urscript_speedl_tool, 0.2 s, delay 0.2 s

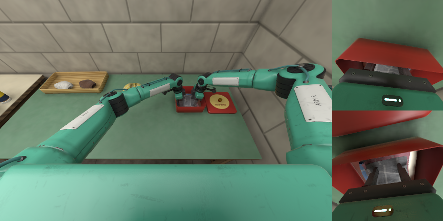R 203 642 543, -16 99 1, 0 1 -100, 56. L 113 642 539, 28 96 0, 0 0 100, 56. Base. Head 0 54. Camera 666, 0 81 58, 100 0 0

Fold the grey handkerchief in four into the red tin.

speedl(in_tool([0.000, -0.001, 0.004, 0.00, 0.00, 0.00]), a=5) # right
rq_move(126) # right
speedl(in_tool([0.000, 0.000, 0.000, 0.00, 0.00, 0.00]), a=5) # left
rq_move(125) # left
set_base([0.000, 0.000, 0.00])
set_head([0.00, 0.00])
